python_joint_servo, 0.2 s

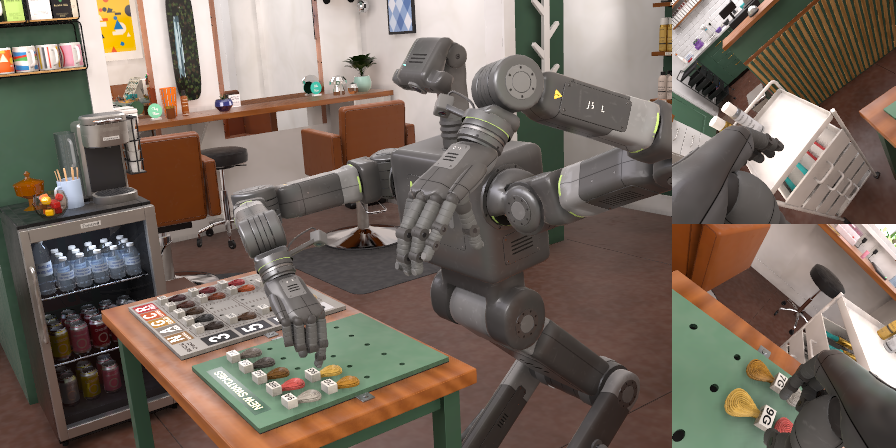R joints 91 11 -83 81 98 -61 -23, 473 117 905, 0 0 -100, 0 100 0, 20, tips 15 22 124, 15 71 125, 6 44 74, -10 40 66, -21 39 60. L joints 3 112 30 98 105 -76 19, 440 434 1148, 0 0 -100, -100 0 0, 96, tips 15 12 123, 21 -106 124, 4 -106 125, -13 -107 122, -28 -104 102. Torso joints 225. Base. Camera 1007 1127 1430, -50 -83 -26, -84 53 -8
right.servo_j([1.585, 0.191, -1.442, 1.422, 1.705, -1.059, -0.399])
right.gripper.move(0.020)
right.move_thumb(0.015, 0.022, 0.124)
right.move_index(0.015, 0.071, 0.125)
right.move_middle(0.006, 0.044, 0.074)
right.move_ring(-0.010, 0.040, 0.066)
right.move_little(-0.021, 0.039, 0.060)
left.servo_j([0.046, 1.947, 0.524, 1.717, 1.828, -1.322, 0.334])
left.gripper.move(0.096)
left.move_thumb(0.015, 0.012, 0.123)
left.move_index(0.021, -0.106, 0.124)
left.move_middle(0.004, -0.106, 0.125)
left.move_ring(-0.013, -0.107, 0.122)
left.move_little(-0.028, -0.104, 0.102)
torso.move(0.225)
base.move(0.000, 0.000, 0.000)

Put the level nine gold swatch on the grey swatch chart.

right.servo_j([1.565, 0.191, -1.450, 1.421, 1.690, -1.045, -0.406])
right.move_thumb(0.015, 0.024, 0.124)
right.move_index(0.015, 0.070, 0.125)
right.move_ring(-0.010, 0.040, 0.065)
right.move_little(-0.021, 0.039, 0.059)
